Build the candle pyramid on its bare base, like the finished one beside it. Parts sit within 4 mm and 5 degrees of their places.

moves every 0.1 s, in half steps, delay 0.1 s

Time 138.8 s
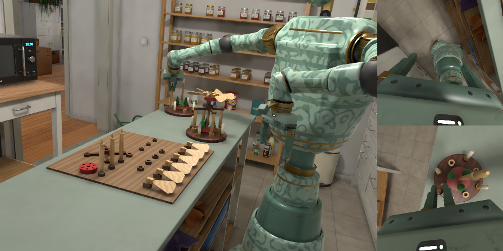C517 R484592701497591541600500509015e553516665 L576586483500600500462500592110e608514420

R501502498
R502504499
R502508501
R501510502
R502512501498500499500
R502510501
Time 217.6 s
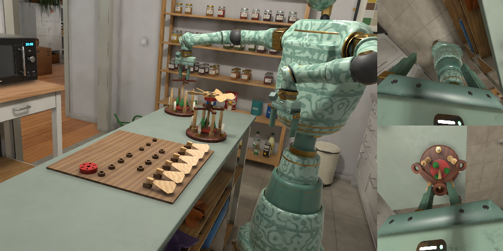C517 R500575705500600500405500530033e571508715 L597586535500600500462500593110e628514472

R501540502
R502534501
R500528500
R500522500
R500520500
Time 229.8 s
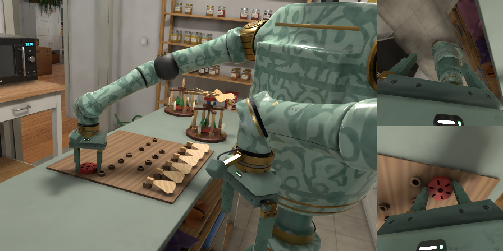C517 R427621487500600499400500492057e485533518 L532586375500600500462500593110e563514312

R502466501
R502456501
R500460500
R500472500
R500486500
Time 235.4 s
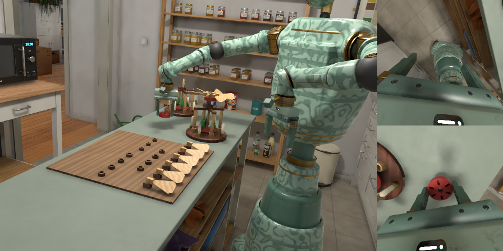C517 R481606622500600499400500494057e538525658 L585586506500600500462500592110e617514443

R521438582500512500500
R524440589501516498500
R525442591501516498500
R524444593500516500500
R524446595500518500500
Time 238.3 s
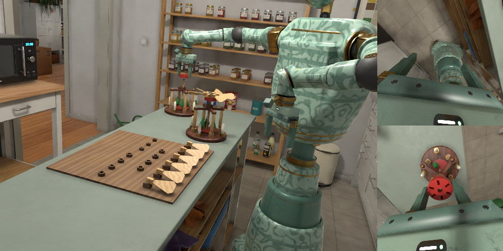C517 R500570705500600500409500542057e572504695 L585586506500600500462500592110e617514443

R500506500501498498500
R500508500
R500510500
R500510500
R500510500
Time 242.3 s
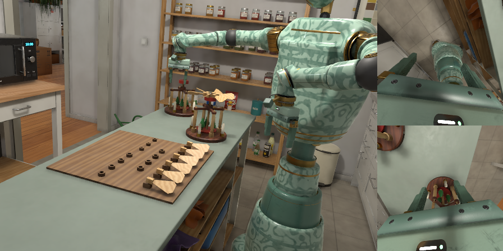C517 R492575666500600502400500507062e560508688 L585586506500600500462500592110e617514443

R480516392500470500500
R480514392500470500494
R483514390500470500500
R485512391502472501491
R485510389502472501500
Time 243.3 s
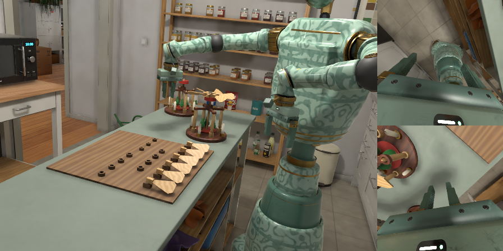C517 R484582609498600505411500454029e536517658 L585586506500600500462500592110e617514443

R520526393501468502500
R525530397501468502500
R529532398500470500500
R532534399499470502500
R536536400501470502500
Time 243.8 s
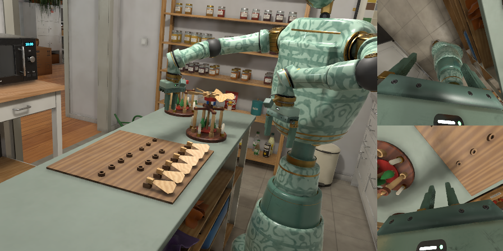C517 R489590581496600505427501432026e531522639 L585586506500600500462500592110e617514443

R539536403501470502497
R539538403499470502497
R541540404499470502500
R541542404499470502500
R539542411501472502500
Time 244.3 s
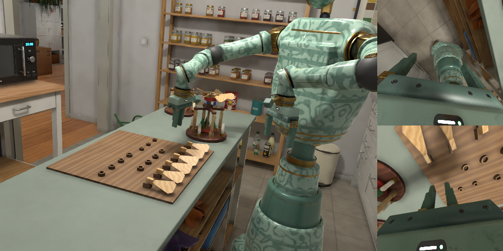C517 R499600556494600504448500414023e531529618 L585586506500600500462500592110e617514443

R532540422499476502500
R524536440499482502500
R515528463499490502500
R509518484499494502500
hold
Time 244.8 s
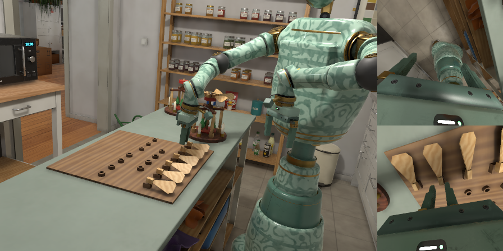C517 R506610538492600504465501406023e538535601 L585586506500600500462500592110e617514443

R500500500
hold
hold
R502510501499500498500
R503520503499500496500
R503528503
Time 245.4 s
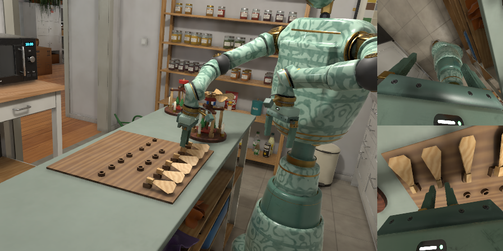C517 R507611537492600503466500406023e538536600 L585586506500600500462500592110e617514443

R504526501
R502518501
hold
R500502500
hold
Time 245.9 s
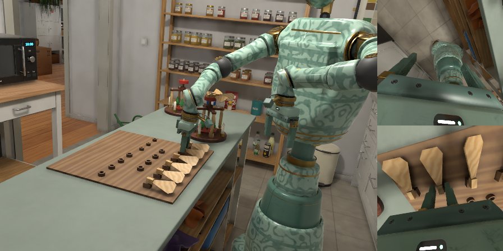C517 R507617537493600503466500406023e540539598 L585586506500600500462500592110e617514443

R502500501500500500486
hold
hold
hold
R500492500e495490503
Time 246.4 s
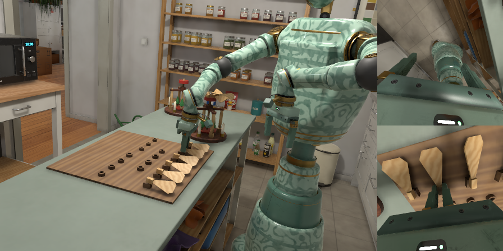C517 R507617537493600503466500406011e540539598 L585586506500600500462500592110e617514443

R500480500e490484505
R499470504500502500500
R499466510500504500500
R495460524498512499500
R489454545498524499500
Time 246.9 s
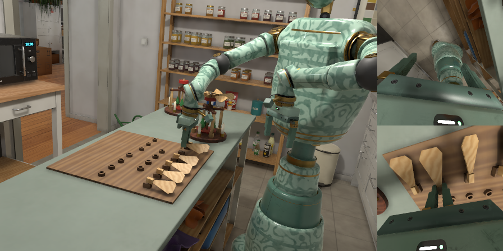C517 R507611539493600503464500407011e538536601 L585586506500600500462500592110e617514443

R486450561501532498500
R483450570501538498500
R482450574501540498500
R482452574499540498500
R482452574499540498500
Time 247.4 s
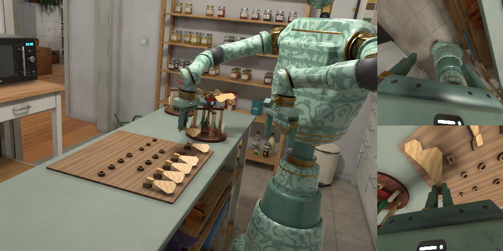C517 R503598555495600504438500422011e531529618 L585586506500600500462500592110e617514443

R482454574501540498500
R481454576501540498500
R481456576500540500500
R481458576500540500500
R481458576499540498500
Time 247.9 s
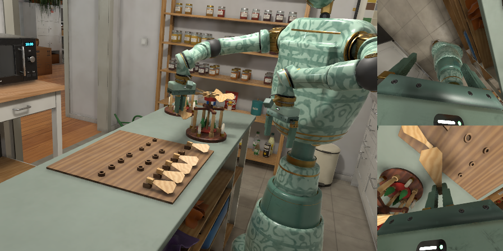C517 R498587574497600504414499449011e530521635 L585586506500600500462500592110e617514443

R483460576499540498500
R483462576500540500500
R485466579500540500500
R484470581498538499500
R485476583499538498500e523476557
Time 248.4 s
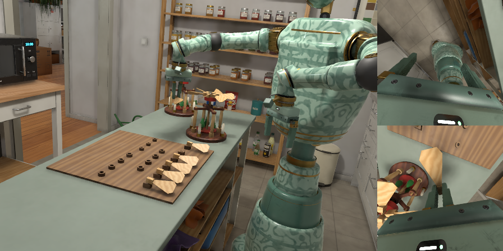C517 R493577594499600504402500482011e533514651 L585586506500600500462500592110e617514443

R486482588500540500500e525480556
R489488591500540500500e529484557
R495492594500540500500
R497492593500540500500
R500492592500538500500
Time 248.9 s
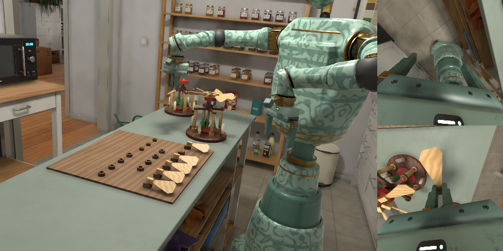C517 R490573618500600503402500518011e540510666 L585586506500600500462500592110e617514443

R500494590498538499500
R502492590498540499500
R502492590500540500500
R505492589500538500500
R505492589500538500500
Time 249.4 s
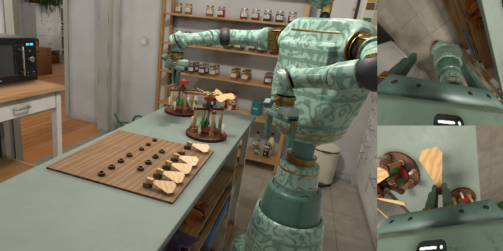C517 R490572641501600502414500551011e549508679 L585586506500600500462500592110e617514443

R505492589500540500500
R505492589499540502500
R505492587499540502500
R505490589502540501500
R505492589502538501500
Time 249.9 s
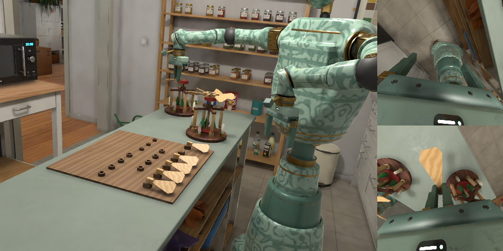C517 R491570664501600500438500578011e559506687 L585586506500600500462500592110e617514443

R505492589500538500500
R505494587499540502500
R505494589499540502500
R507494590499538502500
R506496585502538501500
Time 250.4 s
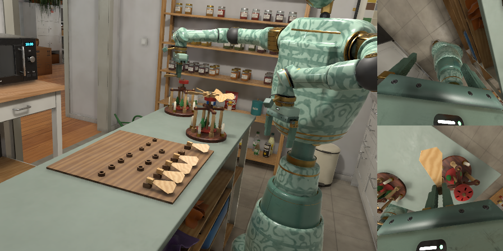C517 R492568688501600499469501595011e564505691 L585586506500600500462500592110e617514443

R505502581502536501500
R503506566502530501500
R502508542501520502500
R500508521
R502504509500502500500
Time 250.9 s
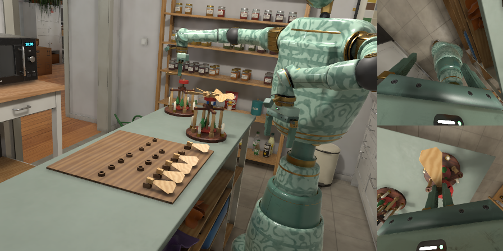C517 R493569704500600500494500600011e564506691 L585586506500600500462500592110e617514443

hold
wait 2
R500500500
R500504500499500502500
R500508500498500501500
R500508500
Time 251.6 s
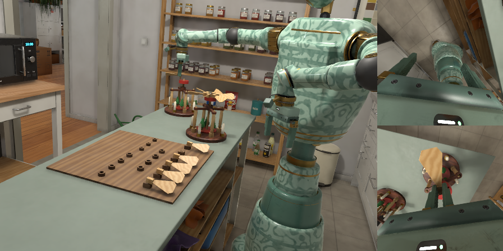C517 R493570705500600500494500600011e564506690 L585586506500600500462500592110e617514443

R500506500
R500504500
R500504500
R501506498
R502508501
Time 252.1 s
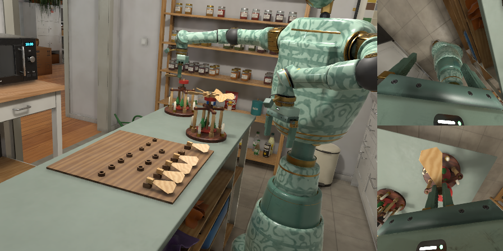C517 R493572705499600499494501600011e563506690 L585586506500600500462500592110e617514443

R502508501
hold
R501502498502502501500
R500502500
hold
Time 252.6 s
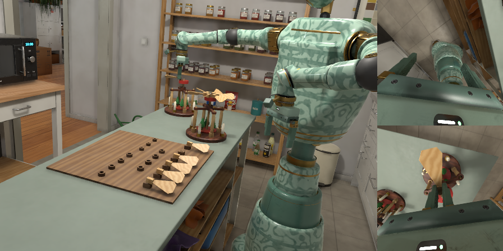C517 R493574705499600499495501600011e563507690 L585586506500600500462500592110e617514443

hold
hold
R501498498500500500503
hold
R500492500
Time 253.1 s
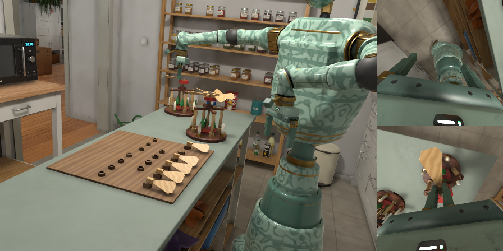C517 R493574705499600499495500600014e563507690 L585586506500600500462500592110e617514443

R502480501
R502468494
R503460484
R502464459500502500500
R501476427500506500500
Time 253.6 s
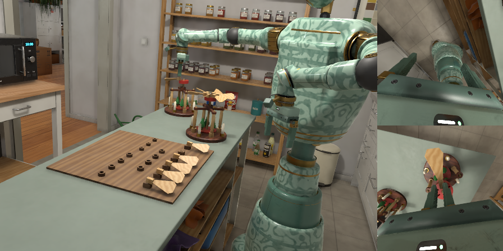C517 R493568703499600499495500600014e565506691 L585586506500600500462500592110e617514443

R502488402500508500500
R502496388499508502500
R502502384498508501500
R502504382498510501500
R500508381499510502503
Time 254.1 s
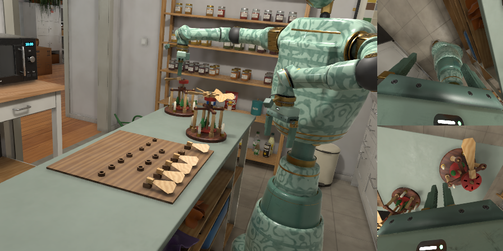C517 R493565679498600500501500600014e566505692 L585586506500600500462500592110e617514443

R498508382499508502500e465502479
R498508382499508502500e458498473
R495508384499508502500
R495510384499508502500
R495508384500508500500
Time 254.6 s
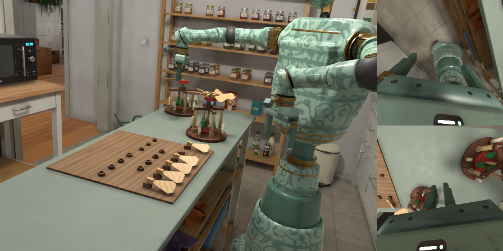C517 R493567649496600501510500600017e557505686 L585587506500600500462500592110e617514443

R495508384499508502503
R495510384499508502500
R497512384499508502500
R499514385499506502500
R503518386499506502500
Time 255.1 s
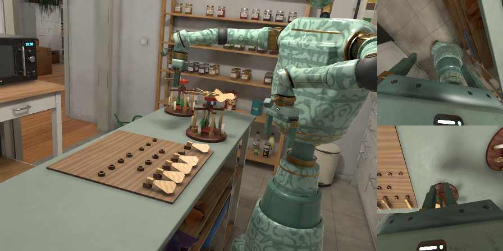C517 R491570618495600501517499599020e543507671 L585586506500600500462500592110e617514443

R509520388499508502500
R514526389499508502503
R518530391499508502500
R525538395499508504500e472512419
R532544399499508504500
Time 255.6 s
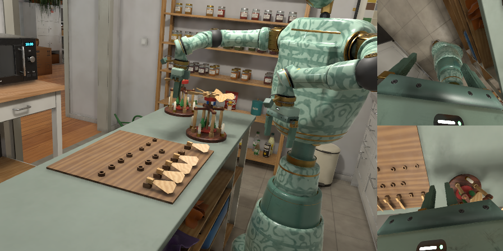C517 R494576589494600502524499597023e532510651 L585586506500600500462500592110e617514443

R541550406499508502500
R549558414499508502500
R552566424499506502500
R552574430499506502500
R546578439499506502500
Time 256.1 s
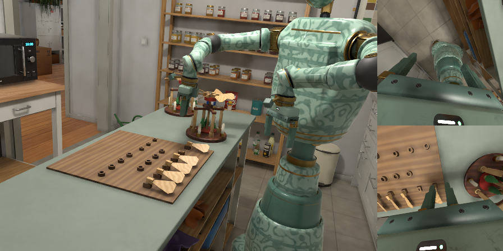C517 R505591565493600503531499595023e529517631 L585586506500600500462500592110e617514443

R537582453499504502500
R524572470
R512552487
R503528497
R502512501
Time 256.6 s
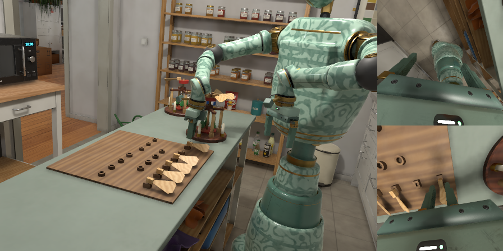C517 R513609554492600503534499594023e531528619 L585586506500600500462500592110e617514443

hold
hold
R499498502500502500500
hold
hold
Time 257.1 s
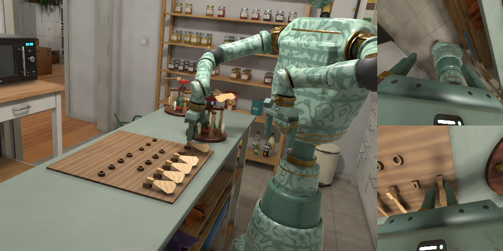C517 R513611554492600503534500594023e532529619 L585586506500600500462500592110e617514443

R502510501498498499500
R502522501
R501528502
R502526501
R500516500
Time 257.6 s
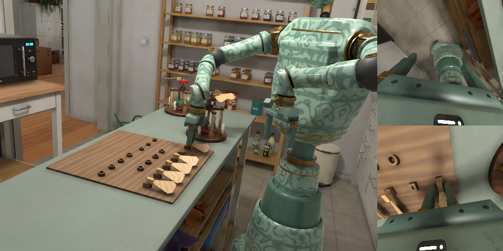C517 R513615555493600502534500594023e532531619 L585586506500600500462500592110e617514443

R500508500
hold
R502500501
R502498501499500502486
hold
